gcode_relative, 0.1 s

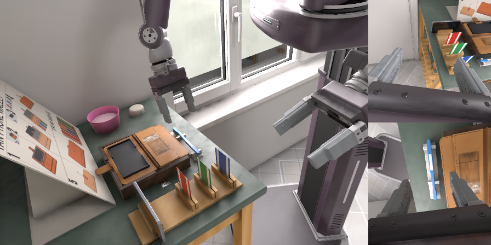R 392 82 114, -18 24 -95, 87 50 -3, 70. L 178 357 194, 85 20 -50, 19 -98 -6, 94. Base. Camera 359 706 499, 3 -83 -56, -99 4 -12

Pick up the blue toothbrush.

T1 G91 G1 X-0.3 Y0.1 Z-5.8 A1.6 B0.1 C-0.8 S69.9
